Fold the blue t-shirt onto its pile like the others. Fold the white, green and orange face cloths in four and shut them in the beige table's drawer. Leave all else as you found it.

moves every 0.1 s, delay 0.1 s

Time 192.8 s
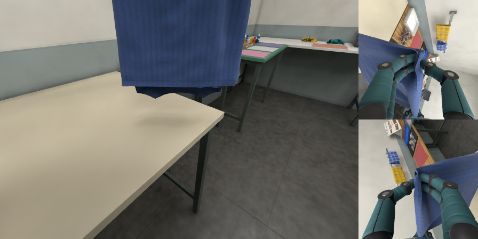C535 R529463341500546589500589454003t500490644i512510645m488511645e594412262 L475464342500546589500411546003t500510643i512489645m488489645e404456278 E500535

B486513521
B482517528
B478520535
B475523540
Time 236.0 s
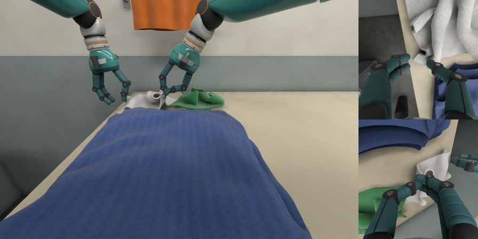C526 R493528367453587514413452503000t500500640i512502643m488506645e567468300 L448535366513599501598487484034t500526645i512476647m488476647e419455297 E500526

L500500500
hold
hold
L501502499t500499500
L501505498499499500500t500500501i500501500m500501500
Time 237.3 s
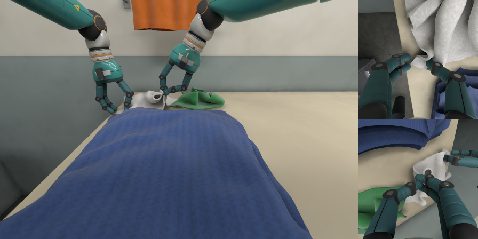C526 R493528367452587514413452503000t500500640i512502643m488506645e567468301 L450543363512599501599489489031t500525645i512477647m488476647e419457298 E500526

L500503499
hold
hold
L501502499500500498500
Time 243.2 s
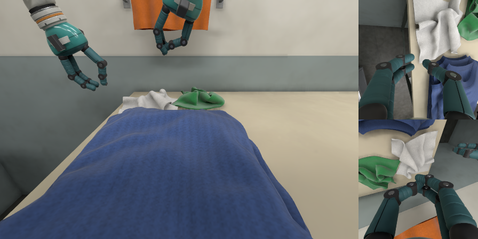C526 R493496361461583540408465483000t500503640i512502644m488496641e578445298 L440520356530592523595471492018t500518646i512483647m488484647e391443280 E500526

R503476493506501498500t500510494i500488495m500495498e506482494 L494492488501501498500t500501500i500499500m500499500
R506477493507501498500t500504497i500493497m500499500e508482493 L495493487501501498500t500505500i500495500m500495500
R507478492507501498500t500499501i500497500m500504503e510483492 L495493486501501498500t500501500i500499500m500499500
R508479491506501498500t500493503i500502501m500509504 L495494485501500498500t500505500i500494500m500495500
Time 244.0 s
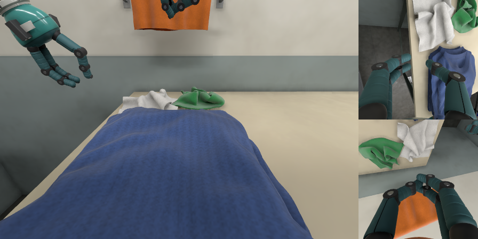C526 R500475354468575559405475481000t500501641i512505646m488498643e586431291 L436514344537589527593465490032t500525646i512476647m488477647e380440267 E500526

R511480489507501498500i500501501 L498497485500501498500t500501500i500499500m500499500
R511480489506502498500t500492502 L499498485500501497500t500504500i500495500m500495500
R511481489505502498500m500510504e509486489 L500498485500501497500t500500499i500499500m500499500
R511482488505502498500 L500499486500501498500t500504500i500496500m500496500
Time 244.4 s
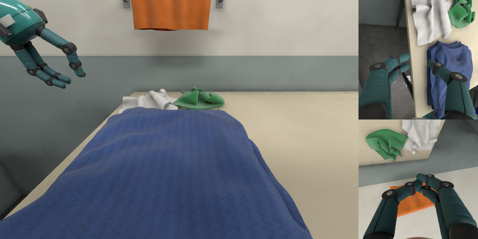C526 R505466350472569567404479481000t500500640i512505646m488497643e591427287 L435512337540587527592461488038t500528646i512473647m488473647e376440261 E500526

R512482487505502498500t500492503 L500499486500501498500t500501500i500499500m500499500
R513483487505502498500m500511505 L501499486500501497500t500504500i500497500m500497500
R513484487505502498500t500492503m500512505 L502498487500501497500t500501500i500499500m500499500
R513484486505502498500t500492503 L502499487t500503500i500497500m500497500
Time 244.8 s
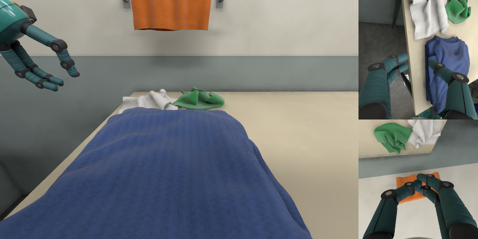C526 R510458344476564573403484482000t500499640i512505646m488497643e595422282 L436512331544586527590458487043t500531645i512471647m488471647e373440255 E500526

R514485486505502498500 L503500487500501498500t500501500i500499500m500499500
R513487487504502498500t500492503 L503500489500501497500t500502500i500497500m500497500
R510490489503501499500 L502500491t500501500i500499500m500499500
R507493492502501499500t500492503 L502500494499500499500t500502500i500498500m500498500
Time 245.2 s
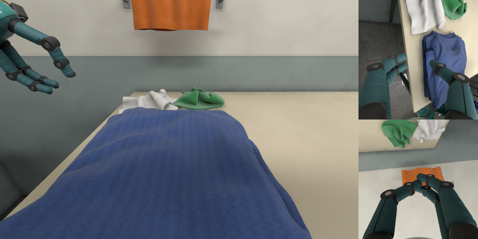C526 R516452338479559578402488484000t500499639i512505646m488497643e600419277 L437511326547584526588455486047t500533645i512469647m488468647e371440251 E500526

R505495494502501499500 L502500496499500499500
R504497497 L501500497
R502499499
Ri500499500
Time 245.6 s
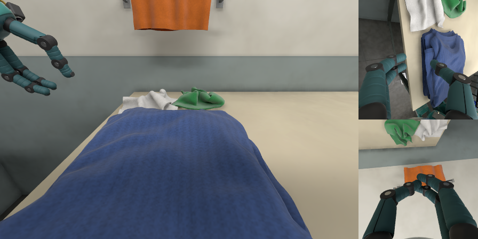C526 R518450336481558579402489484000t500498639i512505646m488497643e602418275 L438511324548584526588454486050t500534645i512467647m488467647e370440250 E500526

Rt500492503
hold
R499495499 L501495500501500500500
R500485497501500500500i500500499e501504505 L501486500e498496496
R500475496502500500500e501504507 L500475500502500500500e497493494
R500470498i500499499e499498504 L500470500e497491493
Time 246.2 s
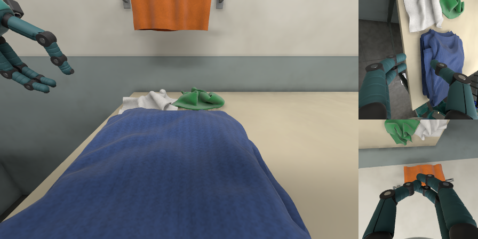C526 R518448335481557580402489484000t500498639i512504646m488497643e603420276 L438510324548584526588454486050t500534645i512467647m488467647e370441249 E500526

R500477499501500500500e498496501 L500477499e498492496
R500484499i500499500e498495498 L500483500500500500500e500493497
R500486500t500487504i500500501m500513506e498495497 L500487500e500495497
R500486501e497496496 L500486500e501497497
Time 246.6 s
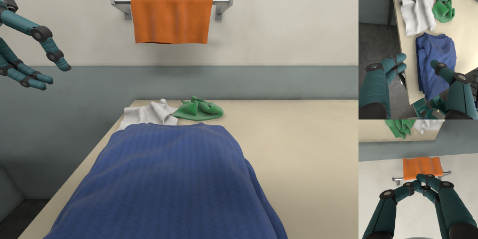C526 R518447333480556581402489484000t500498639i512504646m488497643e602428275 L438508323548583528588455485050t500534645i512467647m488467647e369447245 E500526

R500487502e496497494 L500487500e503500497
R500499504498500500500t500492502m500504501e495504493 L500498500498500500500e505507499
R500508506497500500500t500495502e496511499 L500507500497500500500e504513501
R500508505m500498500e498510503 L500507501
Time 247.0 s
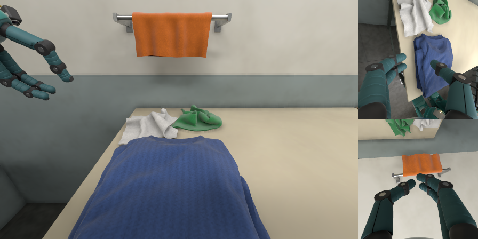C526 R518454333480556580402489484004t500485643i512504647m488509648e600439272 L438515322548584527588454485050t500534645i512467647m488467647e371459244 E500526

Rt500501499i500494497m500493497 L500507500
Rt500513493i500486493m500485492
Rt500523487i500479488m500478487
R500499498t500521489
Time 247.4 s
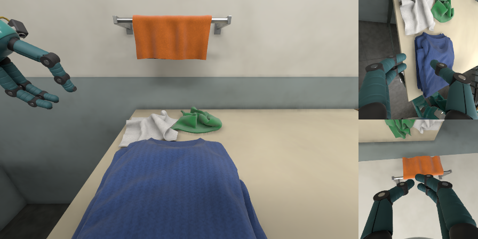C526 R518457335480558579402489484000t500486642i512499644m488502645e600443273 L438518322548584526588454486050t500534645i512467647m488467647e371462244 E500526

Rt500511495i500490495m500491496
Rt500504499i500496498m500497499
Rt500498501i500500501m500501501
Rt500493503i500505502m500505503
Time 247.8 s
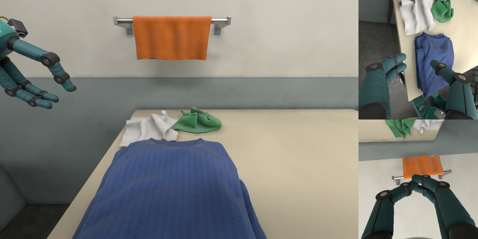C526 R518457334480558579402489484000t500491640i512496643m488497642e600443273 L438518322548584526588454486050t500534645i512467647m488467647e371462244 E500526

Rt500491504i500506503m500507504
Rt500492503m500506503
Rt500496501m500503501
Rt500510496i500493496m500492496
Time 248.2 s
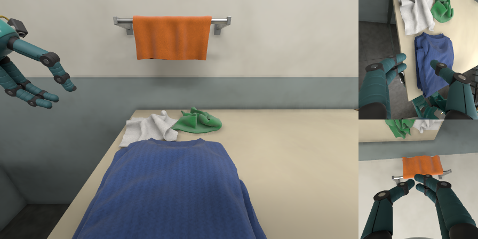C526 R518457334480558579402489484002t500483644i512501646m488502646e600443273 L438518322548584526588454486050t500534645i512467647m488467647e371462244 E500526

Rt500522490i500485491m500484491
Rt500524488i500482489m500481489
Rt500518491i500486492m500486492
Rt500510495i500491495m500491495
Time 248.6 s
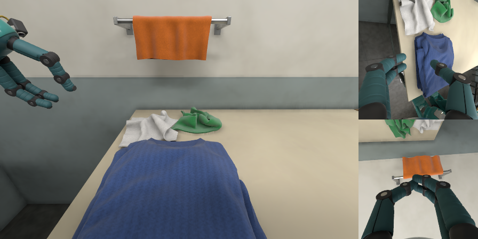C526 R518457334480558579402489484000t500492640i512496643m488496643e600443273 L438518322548584526588454486050t500534645i512467647m488467647e371462244 E500526

Rt500493505i500512505m500512505
Rt500464511i500536511m500536511
Rt500444508i500563508m500571506
Rt500442501i500559503
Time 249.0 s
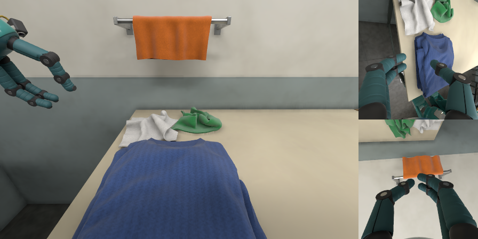C526 R518457334480558579402489484024t500474649i512515651m488516651e600443273 L438518322548584526588454486050t500534645i512467647m488467647e371462244 E500526

Rt500463495i500541496m500540496
Rt500482495i500522495m500520494
Rt500491497i500515495m500511496
Rt500495498
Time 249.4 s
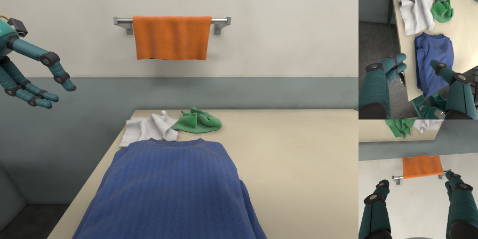C526 R518457334480558579402489484124t500427646i512567650m488569649e600443273 L438518322548584526588454486050t500534645i512467647m488467647e371462244 E500526

R500502501499500500500t500501500i500503498m500502499
R499505501498500500500t500507502i500497500m500496500
R497509502497500500500t500504501i500499500m500499500
R495513504496501500500t500511503i500493502m500492502
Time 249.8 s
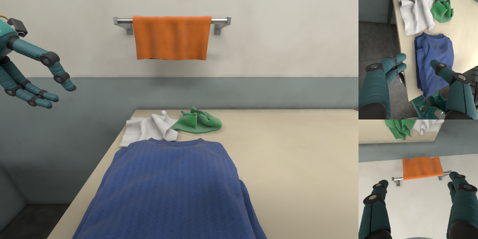C526 R518458335480559578402489484126t500428647i512571648m488571648e599443273 L438518322548584526588454486050t500534645i512467647m488467647e371462244 E500526

R494516505495500500500t500500499i500500499m500500499
R494517504495500500500t500501499i500498499m500498499
R495517504495500500500t500499498i500500498m500500498
R495516504495500500500t500502499i500498499m500498499
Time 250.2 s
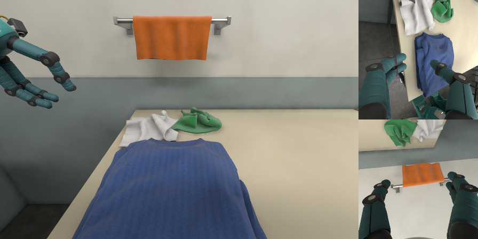C526 R515465336481565574402487486120t500431647i512568648m488568648e597445275 L438518322548584526588454486050t500534645i512467647m488467647e371462244 E500526

R495516505495500500500t500503499i500497499m500497499
R495517505495500500500t500503500i500496500m500496500
R494517505495500500500t500503500i500496500m500496500
R494516504495500500500t500503500i500495500m500495500
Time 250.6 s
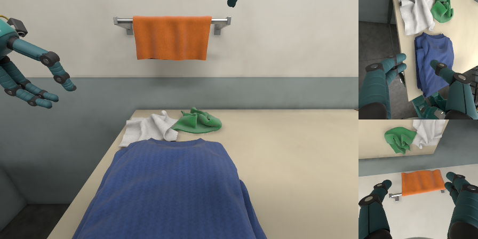C526 R513473338481570568402486486113t500434646i512565647m488564647e594449277 L438518322548584526588454486050t500534645i512467647m488467647e371462244 E500526

R494516504496500500500t500509500
R495516505496500500500i500496500m500496500
R495516505495500501500t500508500i500496500m500495500
R494517504495500501500i500495500
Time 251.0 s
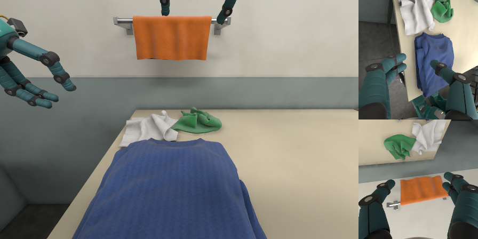C526 R510480340481575563402485488100t500443646i512560647m488559647e591452279 L438518322548584526588454486050t500534645i512467647m488467647e371462244 E500526

R495517504495500500500t500506500i500495500m500495500
R495516504495500500500i500495500m500495500
R495516505495500500500t500506500i500495500m500495500
R494517505495500500500i500495500m500495500
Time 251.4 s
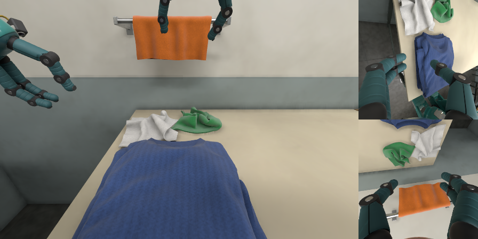C526 R508488342480580557402484489088t500449646i512554647m488554647e588455281 L438518322548584526588454486050t500534645i512467647m488467647e371462244 E500526

R494517505495500500500t500506500i500495500m500495500
R495516504495500500500i500495500m500495500
R495516504496500500500t500506500i500495500m500495500
R495516505496500500500i500495500m500495500e491504502
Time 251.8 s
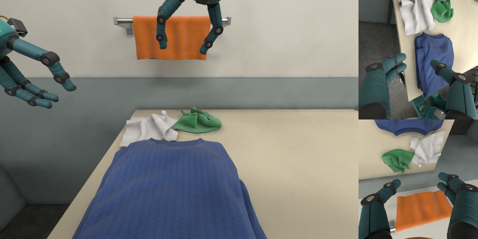C526 R506495344480584551402483490077t500454646i512548647m488548647e584459283 L438518322548584526588454486050t500534645i512467647m488467647e371462244 E500526

R494517505495500500500t500505499i500495500m500495500e490504503
R494516505495500500500i500495500m500495500
R495519504495500500500t500504500i500495500m500495500
R495515505495500500500t500504500i500495500m500495500
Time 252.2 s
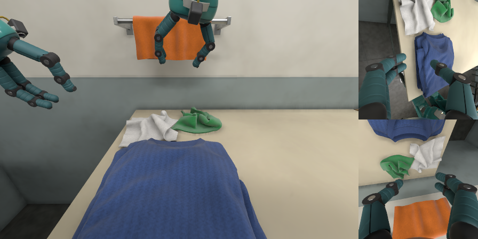C526 R503503346481588544402483492066t500460645i512543647m488543647e580461284 L438518322548584526588454486050t500534645i512467647m488467647e371462244 E500526

R494516504495500500500t500505500i500495500m500495500
R494517504495500500500t500505500i500495500m500495500
R495515504496500500500t500505500i500495500m500495500
R496512504497500500500i500495500m500495500
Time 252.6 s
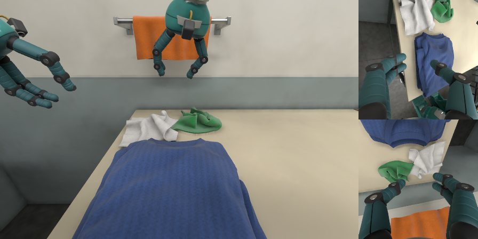C526 R501510348481591537402482493055t500465645i512537647m488537647e575465285 L438518322548584526588454486050t500534645i512467647m488467647e371462244 E500526

R498509503498500500500t500503500i500495500m500495500
R498507502498500500500i500495500m500495500
R499504501t500506499i500496499m500496499
Rt500501500i500497500m500498500
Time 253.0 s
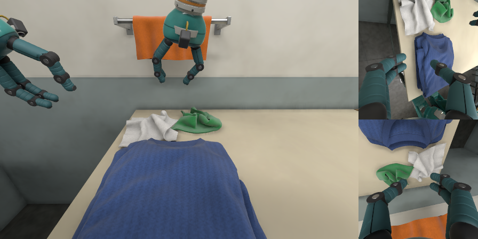C526 R500514349481592534402482493046t500468645i512532647m488532647e571467286 L438518322548584526588454486050t500534645i512467647m488467647e371462244 E500526

R500500500i500499500m500499500
hold
hold
R507501498500500501500 L504503506499500501500
R514501495 L508507513498499503500
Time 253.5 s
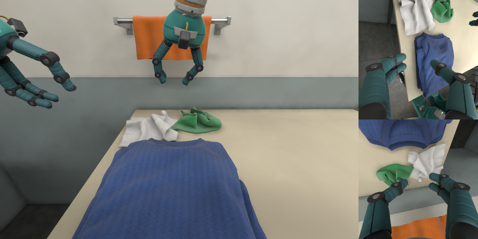C526 R500514349480592534402482493044t500469645i512530646m488530646e571467286 L438518323548584526588455486050t500534645i512467647m488467647e371462244 E500526

R523502492500499502500 L513511521497498506500
R530503489499499502500 L516513526497498508500
R533504488499499502500 L517515528497498509500
R532503487500499503500e537502487 L517516527497498510500t500499500m500501500
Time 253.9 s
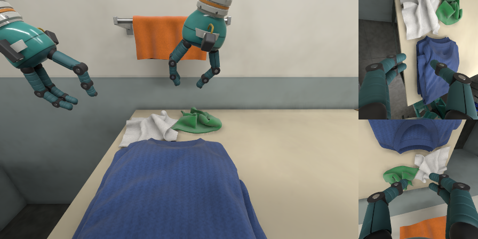C526 R511515345478592534403479493044t500469645i512530646m488530646e583469284 L443523332539589523592462490050t500534645i512467647m488467647e378466255 E500526

R532503486500499503500e537501484 L516517525496498510500
R533504486499499503500e536502483 L516518524496498510500
R533504486499499503500 L515519521496498510500
R533504485500499503500 L513520518496497510500
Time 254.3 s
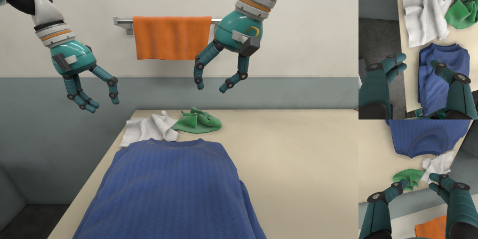C526 R525517338473590533404474491044t500469645i512530646m488530646e599470277 L450532343525595517597476495049t500533645i512467647m488468647e393468270 E500526

R532501484501498503500 L512519515497498509500
R532503483500498503500 L511521511498499507500
R532504484501499503500 L510522510498499506500
R532504483501499503500 L509523509498499506500
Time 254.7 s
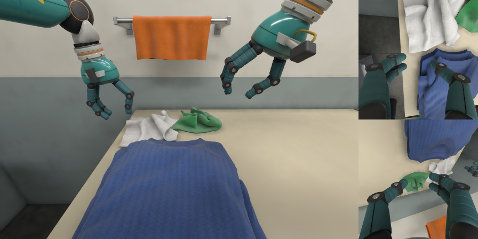C526 R539518331468589533405470489044t500469645i512530646m488530646e614471267 L455541349513598513599488498049t500533645i512467647m488468647e407472278 E500526

R531503482501499503500 L509524508498499505500
R530503482502499503500 L508524507498499505500
R526503485502499503500 L506521505499500505500
R520502487501499502500 L504517503499500504500
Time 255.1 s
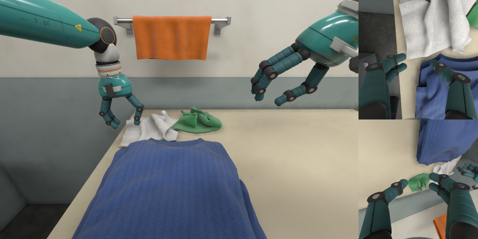C526 R553520323464586536407466487044t500469645i512530646m488530646e626470253 L458551352504599509600496500049t500533645i512467647m488468647e419477283 E500526

R514501491500499501500 L502513502499499503500
R509501494500499501500 L501510500
R505501497 L500506500500500501500
hold
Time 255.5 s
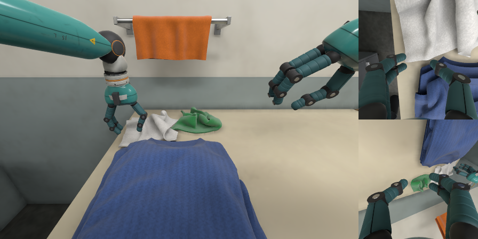C526 R558520320461585536408464485044t500469645i512530646m488530646e632468245 L459556353501600508600499500049t500533645i512467647m488468647e425480284 E500526

R500500500
hold
Li500501500
L500502500
L500505500499500500500t500499500m500501500
L500509500498500500500
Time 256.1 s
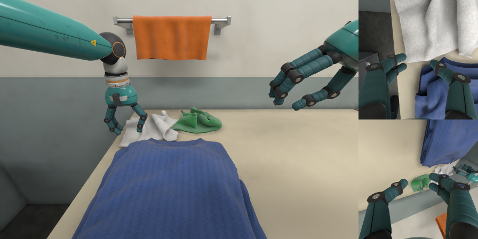C526 R558520320461585536408464485044t500469645i512530646m488530646e632468245 L459557353500600508600500500048t500533645i512468647m488468647e425480284 E500526

L500511500498500500500i500501500
L500512500
L501512500499500500500t500499500m500501500
L500512500498500500500
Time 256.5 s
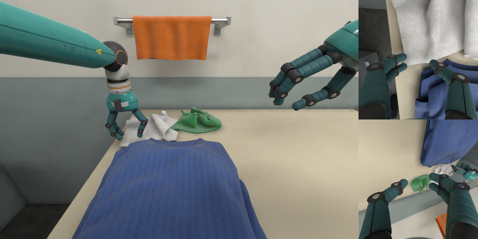C526 R558520320461585536408464485044t500469645i512530646m488530646e632468245 L459562353500600505600500500047t500533645i512469647m488469647e429483284 E500526

L500512500498500500500
L500510500
L500508500499500500500
L500506501
